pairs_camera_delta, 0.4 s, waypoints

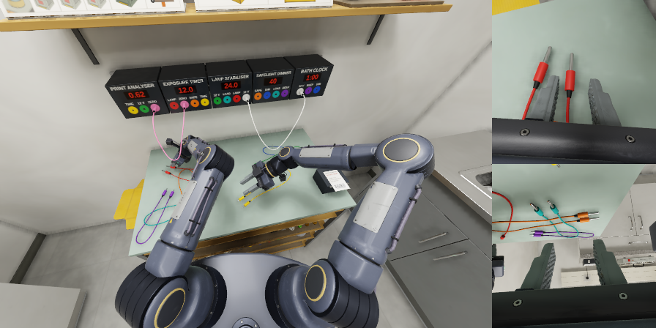R -5 98 695, -76 55 34, 25 74 -62, 42. L -394 -12 904, -67 36 65, 21 -75 63, 33. Base. Head 0 50. Camera 741, 0 -64 -77

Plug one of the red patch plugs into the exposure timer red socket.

R: position x=+0 y=+0 z=+0 | L: position x=-17 y=+26 z=+29 rotation rx=-0.2 ry=+0.1 rz=-0.2
